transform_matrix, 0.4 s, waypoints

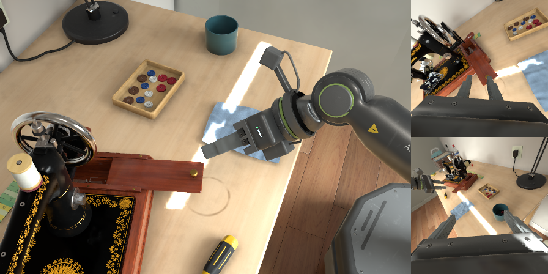R 595 -20 984, 22 84 -50, 91 -36 -22, 110. L 472 442 897, 68 35 -65, -4 -86 -50, 33. Camera 261 782 1419, 36 -52 -78, -82 -57 0
right matrix: 0.364 0.906 0.215 0.595 0.405 -0.362 0.839 -0.020 0.839 -0.219 -0.499 0.984; gripper: 0.110
left matrix: 0.734 -0.038 0.678 0.472 -0.366 -0.863 0.348 0.442 0.572 -0.503 -0.647 0.897; gripper: 0.033

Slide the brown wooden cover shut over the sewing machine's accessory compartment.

right matrix: 0.363 0.906 0.216 0.595 0.404 -0.362 0.840 -0.020 0.840 -0.218 -0.498 0.984
left matrix: 0.828 0.210 0.519 0.491 0.078 -0.961 0.264 0.449 0.555 -0.178 -0.813 0.867
